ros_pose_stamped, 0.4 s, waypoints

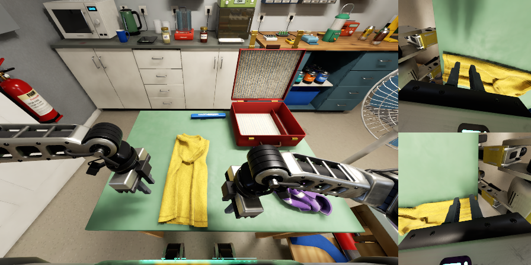R 218 -85 91, -10 21 -97, -99 -9 8, 22. L 270 160 97, -12 -21 -97, 99 -10 -10, 22. Base. Head 0 49. Camera 118 0 525, 66 0 -75, 0 -100 0
right_pose: {position: {x: 0.2185, y: -0.0848, z: 0.0911}, orientation: {x: -0.731, y: 0.672, z: 0.110, w: 0.044}}
right_gripper: {position: 0.0224}
left_pose: {position: {x: 0.2698, y: 0.1599, z: 0.0970}, orientation: {x: 0.732, y: 0.670, z: -0.116, w: 0.036}}
left_gripper: {position: 0.0222}
base: {forward: 0.0000, left: 0.0000, turn_left: 0.000}
head: {pan: -0.001, tilt: 0.849}

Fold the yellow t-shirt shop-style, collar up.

right_pose: {position: {x: 0.2165, y: -0.0814, z: 0.0903}, orientation: {x: -0.729, y: 0.674, z: 0.109, w: 0.045}}
right_gripper: {position: 0.0364}
left_pose: {position: {x: 0.2644, y: 0.1584, z: 0.0957}, orientation: {x: 0.728, y: 0.674, z: -0.116, w: 0.035}}
left_gripper: {position: 0.0362}
base: {forward: -0.0001, left: 0.0000, turn_left: 0.000}
